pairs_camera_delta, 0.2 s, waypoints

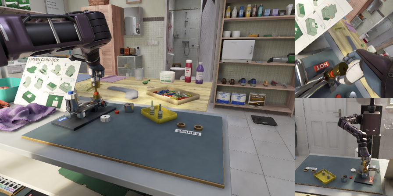R -254 -73 895, 1 96 29, -1 -29 96, 34, tips 12 15 104, 20 62 105, 5 62 105, -8 36 47, -18 35 43. Base. Camera 1155, -1 -95 -30

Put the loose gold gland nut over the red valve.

position x=+0 y=+18 z=+5 rotation rx=+0.2 ry=-0.1 rz=+0.4 grip=-14 thumb thumb_x=+2 thumb_y=+18 thumb_z=-4 index index_x=-1 index_y=-9 index_z=-2 middle middle_x=+0 middle_y=-9 middle_z=-3 ring ring_x=+0 ring_y=-1 ring_z=+1 little little_x=+1 little_y=-1 little_z=+1 | base forward=+0 left=+0 turn_left=+0.0
